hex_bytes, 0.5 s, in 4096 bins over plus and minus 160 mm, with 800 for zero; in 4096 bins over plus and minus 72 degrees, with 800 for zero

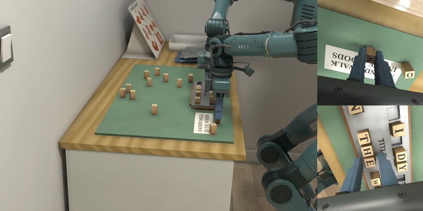R 196 519 1505, 1 100 -1, -99 1 12, 27. L 188 522 1278, 0 100 0, -6 0 -100, 15. Base. Camera 562, 1 36 93, 100 -2 0

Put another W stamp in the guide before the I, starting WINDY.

5499746477F77FF7B0C167AA7065AA8007FD6E2E63800800800
